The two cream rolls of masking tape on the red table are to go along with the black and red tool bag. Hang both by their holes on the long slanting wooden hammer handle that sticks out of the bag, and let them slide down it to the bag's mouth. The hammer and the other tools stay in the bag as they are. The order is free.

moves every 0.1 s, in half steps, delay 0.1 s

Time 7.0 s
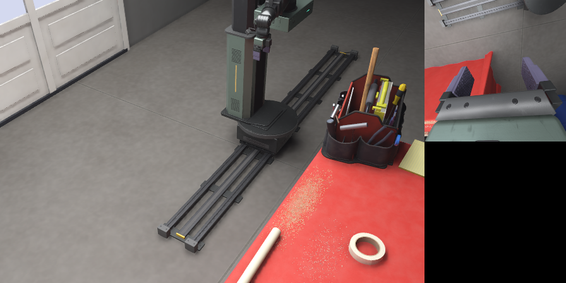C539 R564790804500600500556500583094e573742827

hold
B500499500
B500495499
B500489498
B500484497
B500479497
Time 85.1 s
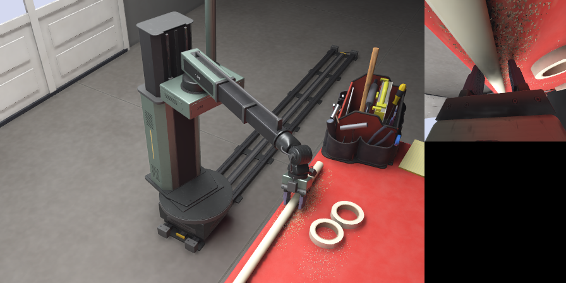C539 R572804545493593464583485446048e563758584

R556498584498500496500
R555498586
R552500579498500499500
R547500569499500497500
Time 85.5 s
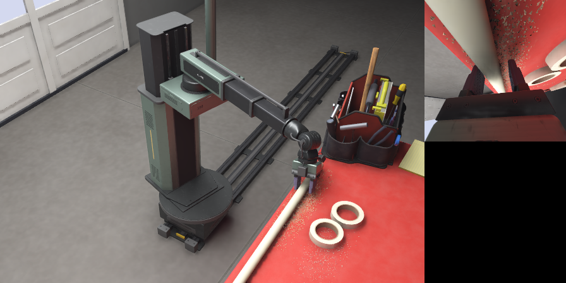C539 R586803566495593462583483446048e574758606

R536500553499500497500
R521500534
R511500516
R504500505
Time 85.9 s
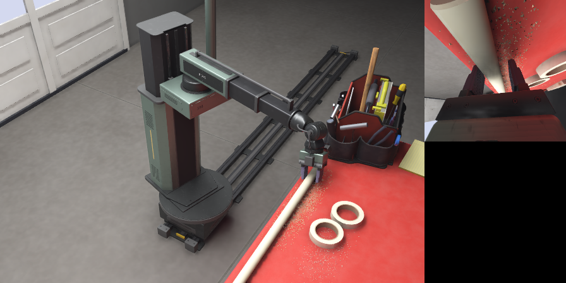C539 R593803576496592461582481446048e578758613

hold
R500502500500500500477
hold
hold
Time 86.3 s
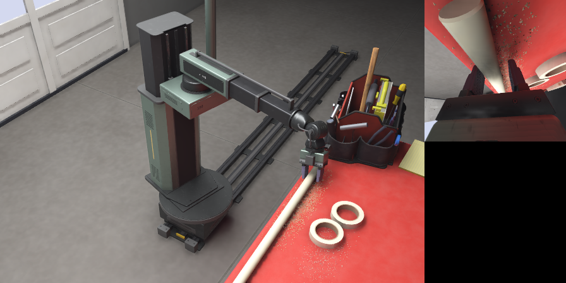C539 R593803576496592462582481446041e578758614

hold
hold
hold
R500500500500500500493
hold
hold
R500500500500500500504
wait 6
R495500492
R489500484
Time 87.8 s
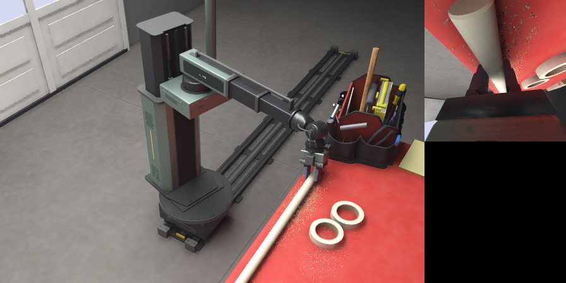C539 R593803576496592462582481446031e578758613

R480500468
R470500453
R461500438
R454500429
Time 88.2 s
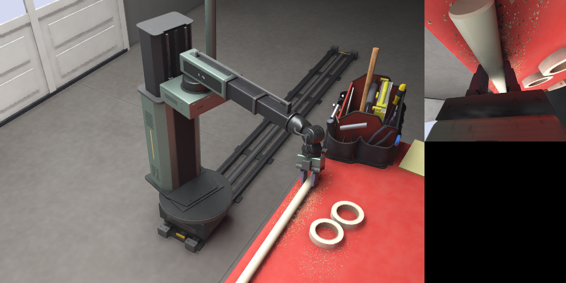C539 R587803566497592462583481447031e573758604

R451500427
R450500424
R450500424
R450500424
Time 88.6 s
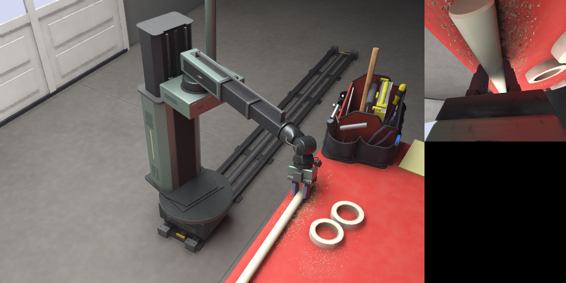C539 R577803552497592462583481447031e566758593

R450500424
R450500424
R450500424499500502500
R450500424
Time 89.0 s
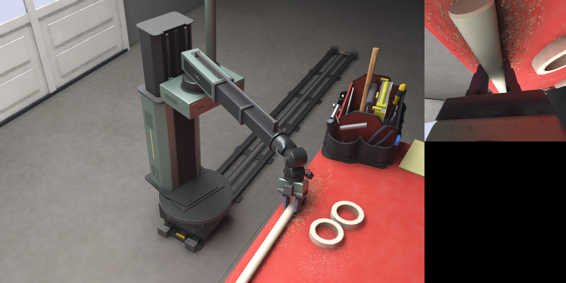C539 R566803536497592462583481447031e558758578

R452500426
R452500426
R451500423
R451500423
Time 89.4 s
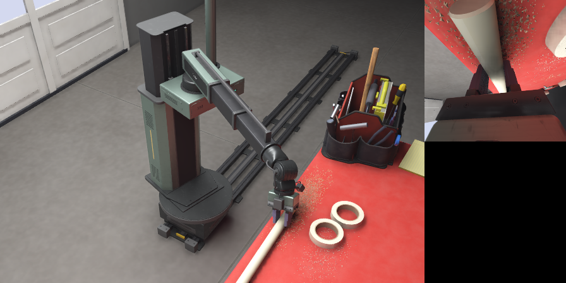C539 R554803517497592462583481448031e546758559

R450500424
R451500427
R459500437
R467500447
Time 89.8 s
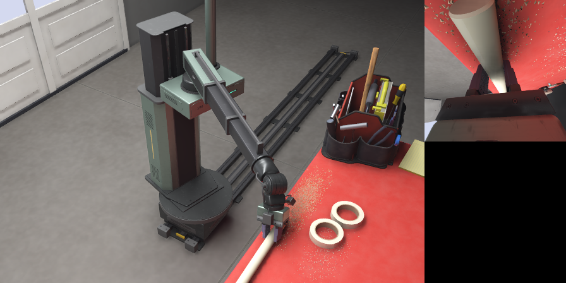C539 R544803502497592462583481448031e538758544

R478500463
R486500477
R494500491
R499500497
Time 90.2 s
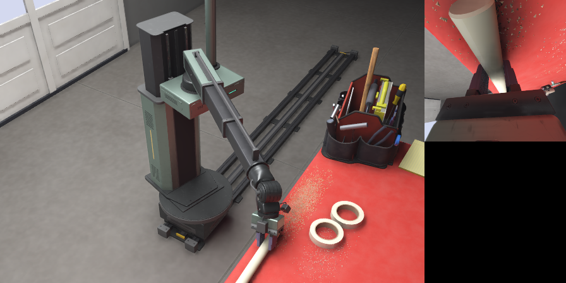C539 R540803496497592462583481447031e535758538

hold
hold
R502500501500500500525
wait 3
R500498500
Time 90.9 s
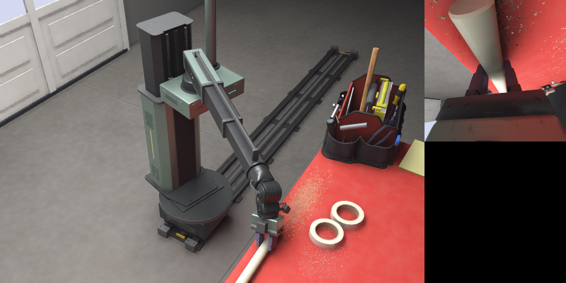C539 R541803496497592462583481447047e535758538

hold
R500500500
hold
hold
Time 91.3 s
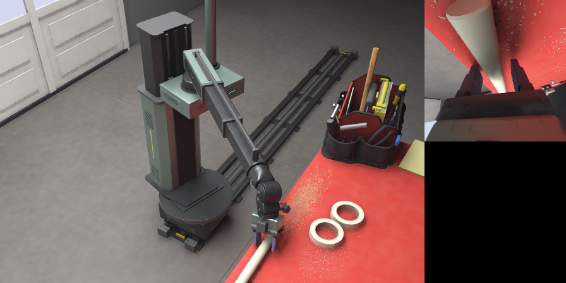C539 R541803496497592462583481447056e535758538

hold
hold
R504498505496500502500
R507496511493500507500
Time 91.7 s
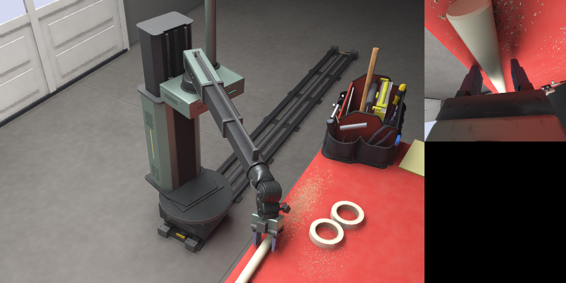C539 R541803496496592462583481447056e536758539

R512490522487496513500
R518486532483494520500
R522480537482490524500
R524478536483486527500
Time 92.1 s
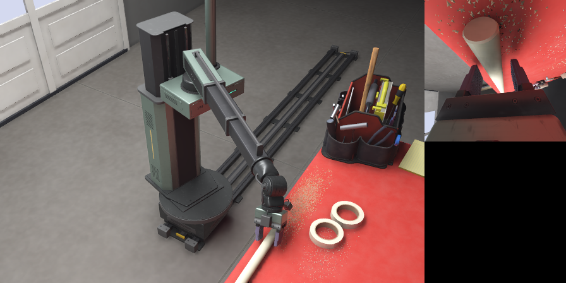C539 R544801502487587452587486452056e543758550

R522476537482484529500
R523476538485482528500
R524476536488482528500
R524476534489480529500
